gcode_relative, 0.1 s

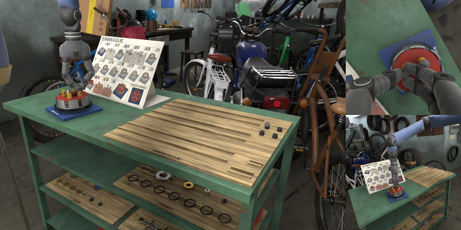R 754 119 111, 1 1 -100, -53 85 0, 0, tips 0 -12 176, 15 9 177, -15 9 177. Base. Camera -170 -511 403, 90 24 -37, 25 -97 0

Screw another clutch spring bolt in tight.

G91 G1 X-0.6 Y-0.5 Z-0.1 A0.2 B0.0 C-10.7 S0.0
